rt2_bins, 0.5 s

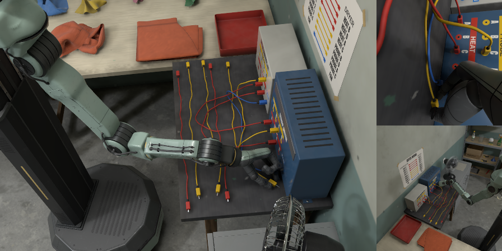R 797 -87 16, 64 -42 -64, 54 84 -1, 8, tips 19 37 148, 21 75 150, 8 53 90, -13 48 79. Base. Camera 713 -761 1222, -16 58 -80, 98 17 -7

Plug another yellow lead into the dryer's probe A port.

0 128 128 128 128 128 128 255 128 133 128 129 120 127 128 128 128 128 128 128 128 128 128
